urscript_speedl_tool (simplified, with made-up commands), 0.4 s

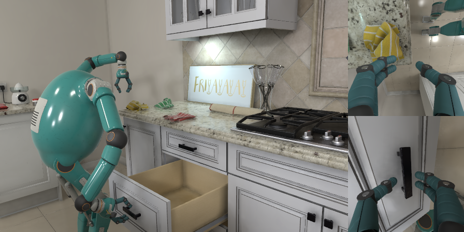R -249 689 1233, 66 50 56, -40 87 -30, 38, tips 0 -28 145, 12 27 147, -12 27 147. L -360 183 1984, 1 100 -1, -85 0 -53, 41, tips 0 30 145, 12 -28 147, -12 -29 146. Base. Camera 1242, -1 19 98, 100 3 0

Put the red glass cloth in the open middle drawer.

right: speedl(in_tool([-0.001, 0.002, -0.005, -0.01, -0.01, 0.02]), a=5)
right: rq_move(178)
right: set_thumb([0.000, 0.000, 0.000])
right: set_index([0.000, 0.000, 0.000])
right: set_middle([0.000, 0.000, 0.000])
left: speedl(in_tool([0.000, 0.000, 0.000, 0.00, 0.00, 0.00]), a=5)
left: rq_move(172)
left: set_thumb([0.000, 0.000, 0.000])
left: set_index([0.000, 0.000, 0.000])
left: set_middle([0.000, 0.000, 0.000])
set_base([0.000, 0.000, 0.000])
